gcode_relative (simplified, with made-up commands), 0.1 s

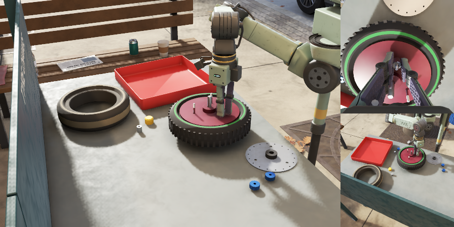R 595 35 981, 0 0 -100, 74 67 0, 13. Camera 1036 962 1547, -25 -83 -49, -95 31 -4

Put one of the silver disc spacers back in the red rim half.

G91 G1 X0.0 Y0.0 Z0.0 A0.0 B0.0 C0.0 S28.3
